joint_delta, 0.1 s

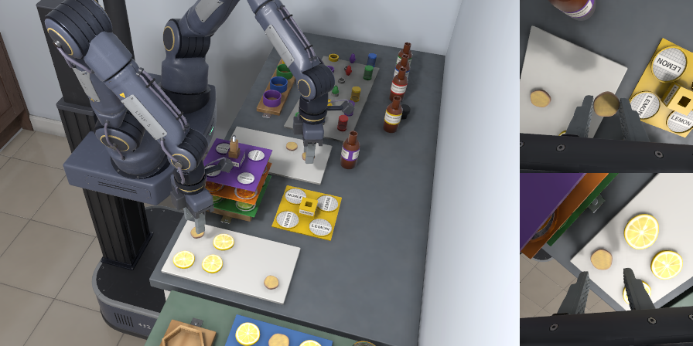R joints -3 5 -26 134 -28 38 -52, 278 -320 915, -1 0 -100, 78 -63 0, 42. L joints -40 51 -15 82 -7 57 52, 486 -32 934, 1 -1 -100, 31 -95 1, 32. Torso joints 517. Camera 642 -1069 1876, -19 69 -70, 96 28 2

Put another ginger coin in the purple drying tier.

R497526502515493463524500 L454462502498503553534498
